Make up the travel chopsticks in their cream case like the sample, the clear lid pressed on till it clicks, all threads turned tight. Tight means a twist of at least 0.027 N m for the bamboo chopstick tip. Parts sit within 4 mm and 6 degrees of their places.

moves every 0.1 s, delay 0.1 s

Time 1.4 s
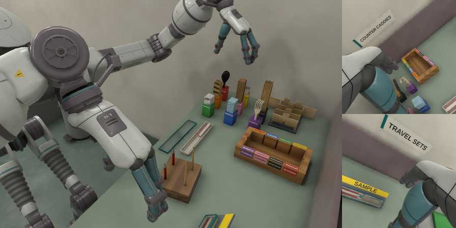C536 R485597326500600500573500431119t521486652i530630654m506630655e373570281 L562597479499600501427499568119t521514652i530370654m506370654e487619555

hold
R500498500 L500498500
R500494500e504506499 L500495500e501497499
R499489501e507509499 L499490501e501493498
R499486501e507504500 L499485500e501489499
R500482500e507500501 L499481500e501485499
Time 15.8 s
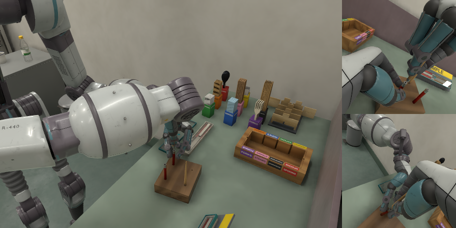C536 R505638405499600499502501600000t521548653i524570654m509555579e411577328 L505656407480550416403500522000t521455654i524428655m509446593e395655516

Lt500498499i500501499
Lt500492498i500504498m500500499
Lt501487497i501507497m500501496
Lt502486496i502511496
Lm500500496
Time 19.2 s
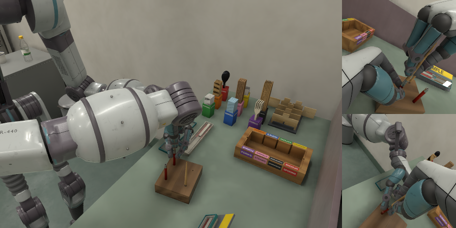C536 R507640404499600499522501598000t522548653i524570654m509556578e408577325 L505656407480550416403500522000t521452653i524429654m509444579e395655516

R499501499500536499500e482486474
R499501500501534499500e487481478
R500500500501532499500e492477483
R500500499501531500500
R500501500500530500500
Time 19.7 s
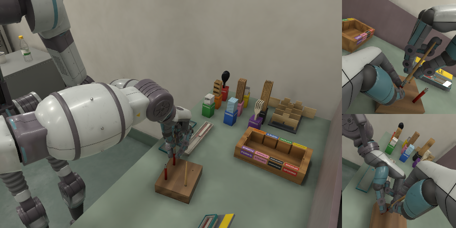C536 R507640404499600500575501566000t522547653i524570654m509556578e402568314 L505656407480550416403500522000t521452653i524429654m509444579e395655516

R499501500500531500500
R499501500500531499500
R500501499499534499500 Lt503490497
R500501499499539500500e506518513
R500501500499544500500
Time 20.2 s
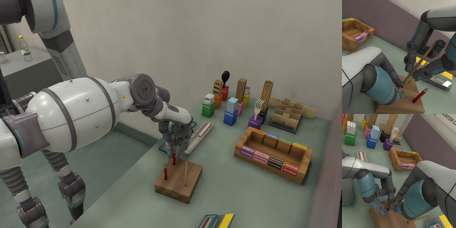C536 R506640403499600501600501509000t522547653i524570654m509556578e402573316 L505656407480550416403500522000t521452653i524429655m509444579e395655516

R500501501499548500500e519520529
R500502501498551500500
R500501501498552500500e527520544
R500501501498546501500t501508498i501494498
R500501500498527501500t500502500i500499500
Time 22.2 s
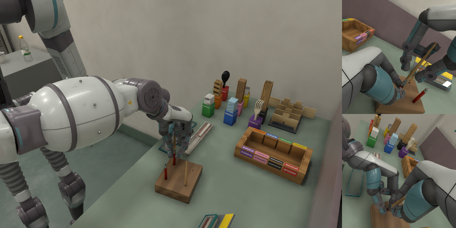C536 R507641404500600498581501559005t522540654i523577655m509555588e403563314 L505656407480550416403500522000t522452653i524428655m509444579e395655516

R501498500502471500500
R501499501501471500500m500500503
R501500501501471501500e506530515
R501500501500469501500
R500501500500464501500m500500501
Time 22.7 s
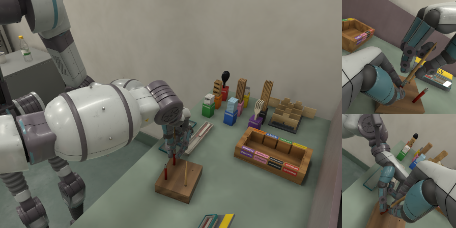C536 R507641404500600499537501593005t522540654i523576655m509555592e406572320 L505656407480551416403500522000t522452653i524428655m509444579e395655516

R500499501500459501500
R500501502500454501500
R500500502499450501500e537494548
R500500502499448501500
R500499502499447501500e537483557
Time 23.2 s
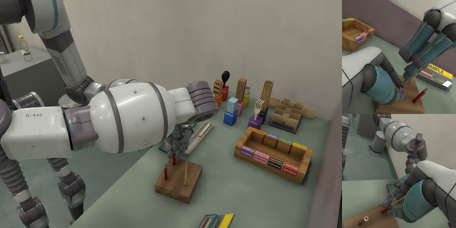C536 R507640404501600501452500588005t522540654i523576655m509555593e422573341 L505656407480550416403500522000t522452653i524428655m509444579e395655516

R499501502498447501500
R499499501498449500500e527481552
R499499501498465501500
R500498500498486501500
R499500498498497501500
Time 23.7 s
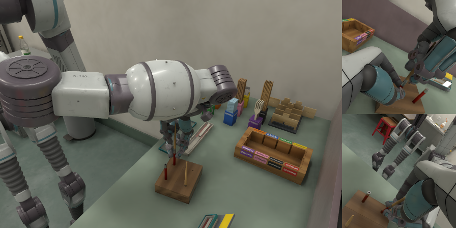C536 R506640405500600501407499536005t522540654i523576655m509555593e433567362 L505656407480550416403500522000t522452653i524428655m509444579e395655516

hold
hold
R499499502
R498498502t500502500i501497500
R498498501t500506500i501494500
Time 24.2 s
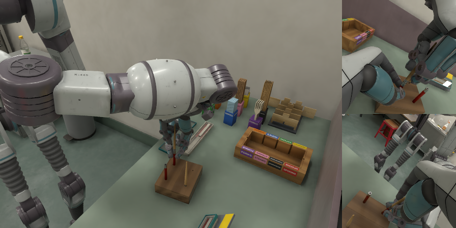C536 R506640405499600500406500535004t522540654i524576655m509555593e433566361 L505656407480550416403500522000t522452653i524428655m509444579e395655516

R499499499500501500500i501493500
R500500500500502500500t500506500i501493500
R500500500t500500499i501493499
R500500501500501500500t500505498i500495498
R500500500500502500500t501510497i501492497m500499497
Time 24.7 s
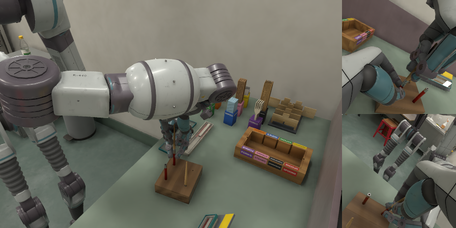C536 R506639405499600500407500537000t521543654i525568655m509555593e433567361 L505656407480550416403500522000t522452653i525429654m509444579e395655516

R500500500500502500500t501515496i501490496m500499496
R500500499500503500500i502490496
R500500499500507500500i502489496m500500496
R500500499500513500500i502488496m500500496
R500500499500527500500t502512496m500500496e487507473
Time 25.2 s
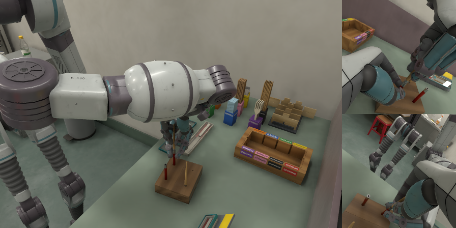C536 R506640405499600499412500548000t521546653i525569655m509554587e431568358 L505656407480550416403500523000t522453653i525429654m509444579e395655516

R500500499500543499500m500500496
R500500498501550499500e470514447
R500499497502552499500m500500496
R500499498502551500500e463510448
R500500499502550500500
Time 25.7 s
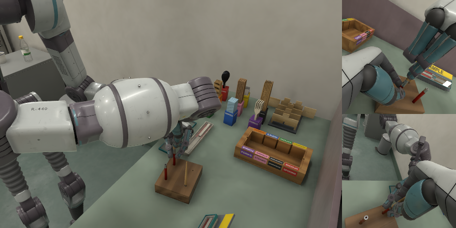C536 R506640404499600498482501598000t521546653i524569655m509554581e417574333 L505656406480550416403500523000t522453653i525429654m509444579e395655516

R500499500501546499500m500501498e467498459
R500499500501541498500e474485465
R500499499501537498500
R499500499501534499500e485480477
R499500500501532499500
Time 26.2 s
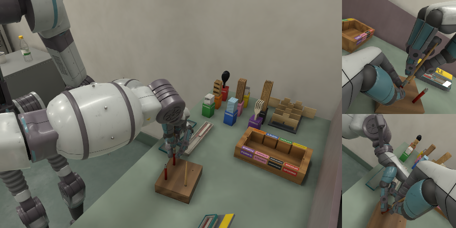C536 R506640404499600499554502584000t521546653i524569655m509555579e405566317 L505656407480550416403500523000t522453653i525429654m509444579e395655516

R499499500501531499500e488499488
R499500500500530499500
R499501499500531499500
R500499499500531499500
R500500500499532500500
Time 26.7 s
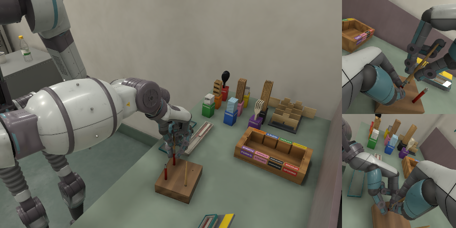C536 R506640404499600500592501540000t521547653i524569655m509555579e401568313 L505656406480550416403500523000t522453653i525429654m509444579e395655516

R500500500499537500500
R500500500499542499500
R499500500499546500500e516522525
R500500501498550500500
R500500501498551500500e527519541
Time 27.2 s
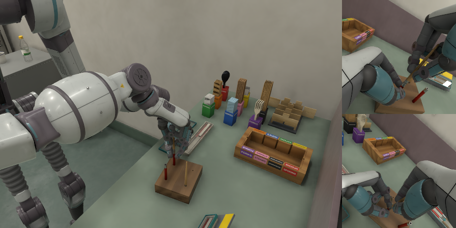C536 R506640403499600502593501462000t521546653i524569655m509555579e407580324 L505656406480551416403500523000t522453653i525429654m509444579e395655516

R499500501498550500500t503510497i502490496m500501500
R499499501497536500500t501504499i501496499
R499500501497516501500t499500500i500501500m500499500
Rt499499500m500499500
R500500499499499500500i500501500
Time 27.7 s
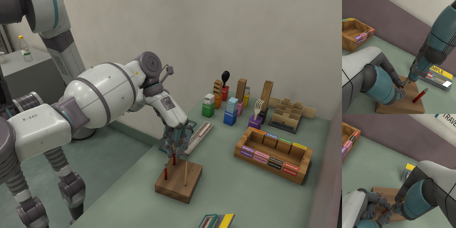C536 R505639404500600500562500421000t521545653i525570655m509555579e414586337 L505656407480550416403500523000t522453653i525429654m509444579e395655516

R500500500500494500500t500499500e499494494
R500500500500488500500t500498500i499502500
R500500500500473500500t500494499i498506499m500500502
R500500499500458500500t500495500i499506500m500500505e480482464
R500499498501450500500t501497500m500499505
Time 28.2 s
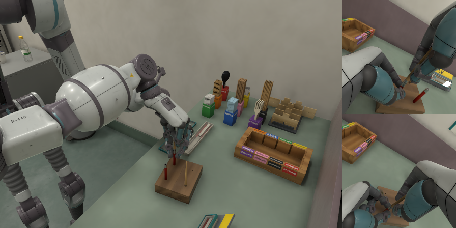C536 R506640404499600499587500451004t521540653i524575655m509555581e409580327 L506656407480550416403500522000t522453653i525429654m509444579e395655516

R500499499501448500500i500501500m500499509e476477463
R500500500501452500500
R501498500502457500500m500501505
R501500500502461500500m500500503e493476485
R501500500502465500500m500500503e500470491
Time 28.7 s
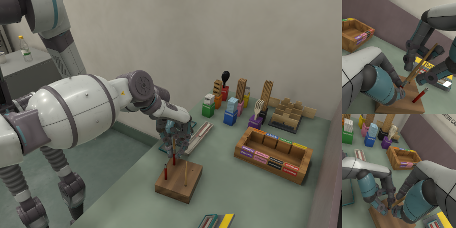C536 R506640404499600498594501534005t522539653i524576655m509554590e402568314 L505656407480550416403500522000t522453653i525429654m509444579e395655516

R501499499502469500500
R501499499502471500500
R501499500502471501500
R502499501501471501500
R501500501501470500500e505527513
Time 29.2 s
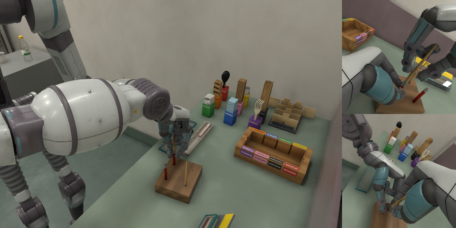C536 R506640404500600499561501579005t522539653i524576655m509554593e404564315 L505656407480550416403500522000t522453653i525429654m509444579e395655516

R501500501501469500500e507532517 Lt501490497i502512496
R500501500500465501500
R500500500499461501500
R500500502500456501500
R500500502500452501500e535497545
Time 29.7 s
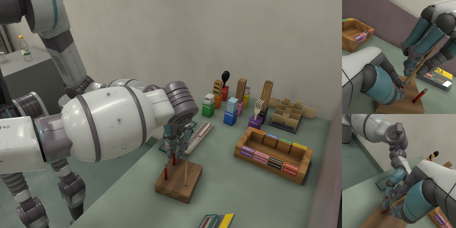C536 R506640404501600500496500600005t522539653i524576655m509554593e412575328 L505656406480551416403500522000t521453653i525429654m509444579e395655516

R500501502499449501500
R500499502498448501500e538484555
R499501502498447501500
R500500501498447500500e530482553
R499499501498459501500
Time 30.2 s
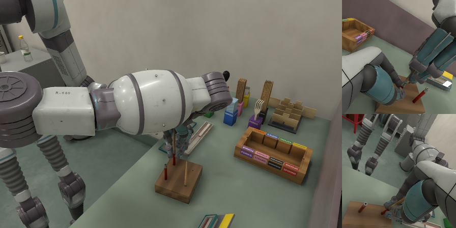C536 R506640404501600502415500553005t522539653i524576655m509554593e430569355 L505656407480550416403500522000t521453653i525429654m509444579e395655516

R500499500497480501500
hold
R500500498
hold
R500500501t500504500i500497500
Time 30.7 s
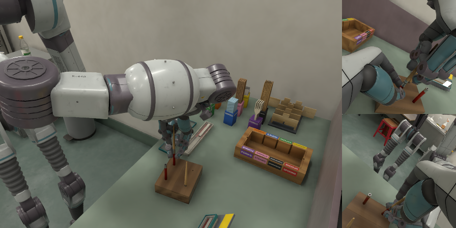C536 R506640404500600500407500537005t522539653i524576655m509554593e433567360 L505656406480550416403500522000t521453653i525429654m509444579e395655516

R499500502500501500500t500505500i501495500
R499500502500502500500t500505500
Rt500505500i501495500
R500501500500501500500t499500500i500495500
R500501500500501500500i500495500
